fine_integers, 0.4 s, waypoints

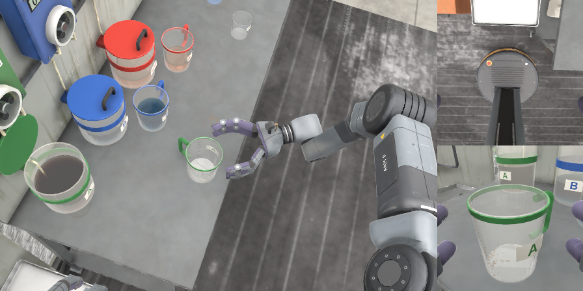R 414 -600 116, 82 55 -14, 55 -83 0, 126, tips 22 -73 176, 22 73 176, -22 72 176, -22 -72 176. L 535 -12 460, 0 0 -100, 0 -100 0, 151, tips 22 88 176, 22 -88 176, -22 -88 176, -22 88 176. Camera 368 -57 1173, 6 -46 -88, -95 -31 10
41376,-59957,11553,-20337,-6123,-17584,12617,2200,-7268,17603,2211,7269,17596,-2211,7242,17621,-2211,-7236,17597,53497,-1185,46012,-31415,-20,13,15130,2211,8762,17588,2211,-8770,17584,-2211,-8770,17584,-2211,8770,17584

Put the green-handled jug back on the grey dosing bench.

36323,-63283,19054,-20313,-6215,-17630,12634,2201,-7286,17598,2211,7332,17577,-2211,7297,17603,-2211,-7291,17584,53480,-1126,46029,-31420,-21,3,15130,2211,8762,17588,2211,-8770,17584,-2211,-8770,17584,-2211,8770,17584
